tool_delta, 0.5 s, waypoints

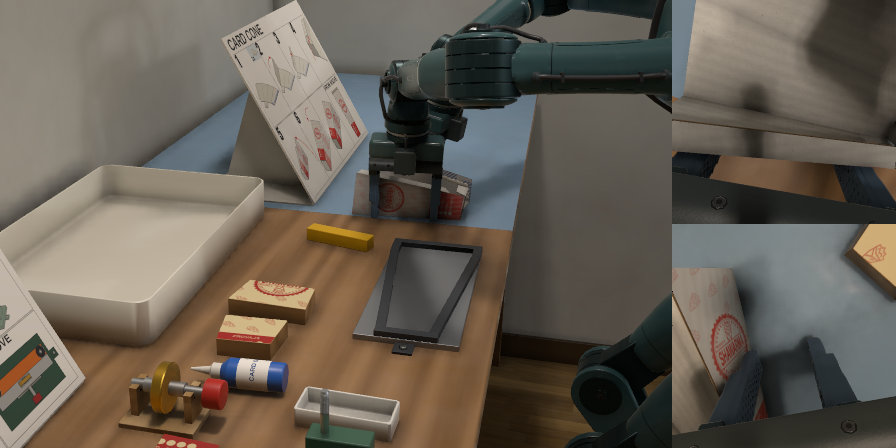R 156 512 1495, -17 98 6, 44 2 90, 41. L 110 522 1347, 0 100 3, 99 1 -14, 80. Base. Camera 1317, 0 37 93, 100 -1 0

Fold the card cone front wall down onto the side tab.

R507483475516506487501 L500500500500500500500 B500500500
